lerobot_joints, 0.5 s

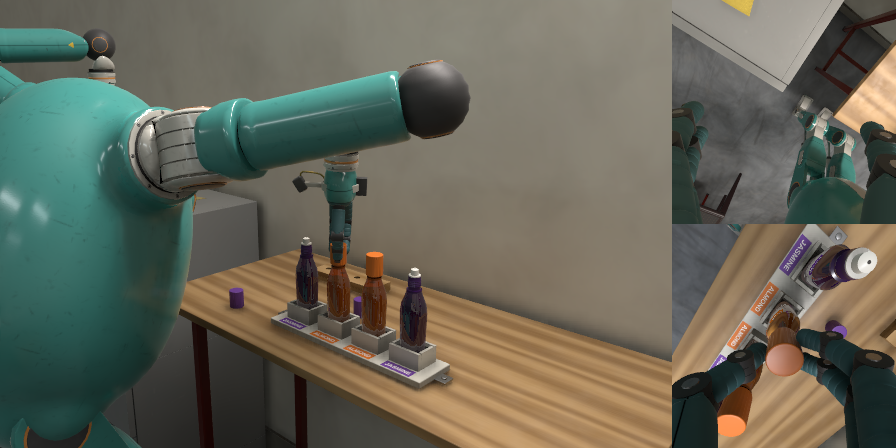R joints 104 89 -78 137 99 -78 30, 354 -230 171, 1 5 -100, 76 65 4, 22, tips 0 -22 146, 12 18 147, -12 17 147. L joints 95 137 -60 131 -58 91 -39, 258 430 296, -1 0 -100, 49 -87 0, 126, tips 0 75 145, 12 -74 147, -12 -74 147. Torso joints 424. Base. Camera -402 -961 501, 69 67 -26, 70 -72 0
{"right_j1.pos": 104.0, "right_j2.pos": 89.5, "right_j3.pos": -78.0, "right_j4.pos": 137.4, "right_j5.pos": 98.9, "right_j6.pos": -77.6, "right_j7.pos": 30.4, "right_grip.pos": 18, "right_thumb_x.pos": 0.0, "right_thumb_y.pos": -21.8, "right_thumb_z.pos": 145.8, "right_index_x.pos": 11.5, "right_index_y.pos": 18.3, "right_index_z.pos": 146.6, "right_middle_x.pos": -11.5, "right_middle_y.pos": 17.2, "right_middle_z.pos": 146.9, "left_j1.pos": 94.6, "left_j2.pos": 137.0, "left_j3.pos": -60.4, "left_j4.pos": 131.2, "left_j5.pos": -58.4, "left_j6.pos": 91.3, "left_j7.pos": -38.9, "left_grip.pos": 100, "left_thumb_x.pos": 0.0, "left_thumb_y.pos": 75.1, "left_thumb_z.pos": 145.4, "left_index_x.pos": 11.5, "left_index_y.pos": -74.0, "left_index_z.pos": 146.6, "left_middle_x.pos": -11.5, "left_middle_y.pos": -74.0, "left_middle_z.pos": 146.6, "t1.pos": 423.8, "forward.pos": 0.0, "left.pos": 0.0, "turn_left.pos": 0.0}

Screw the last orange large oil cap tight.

{"right_j1.pos": 105.3, "right_j2.pos": 88.6, "right_j3.pos": -79.8, "right_j4.pos": 139.1, "right_j5.pos": 95.9, "right_j6.pos": -77.6, "right_j7.pos": 86.9, "right_grip.pos": 3, "right_thumb_x.pos": 0.0, "right_thumb_y.pos": -5.3, "right_thumb_z.pos": 139.4, "right_index_x.pos": 11.5, "right_index_y.pos": 5.3, "right_index_z.pos": 141.8, "right_middle_x.pos": -11.5, "right_middle_y.pos": 6.1, "right_middle_z.pos": 142.2, "left_j1.pos": 94.5, "left_j2.pos": 136.9, "left_j3.pos": -60.6, "left_j4.pos": 131.3, "left_j5.pos": -58.6, "left_j6.pos": 91.2, "left_j7.pos": -38.8, "left_grip.pos": 100, "left_thumb_x.pos": 0.0, "left_thumb_y.pos": 75.1, "left_thumb_z.pos": 145.4, "left_index_x.pos": 11.5, "left_index_y.pos": -74.0, "left_index_z.pos": 146.6, "left_middle_x.pos": -11.5, "left_middle_y.pos": -74.0, "left_middle_z.pos": 146.6, "t1.pos": 424.4, "forward.pos": -0.1, "left.pos": -0.1, "turn_left.pos": 0.0}
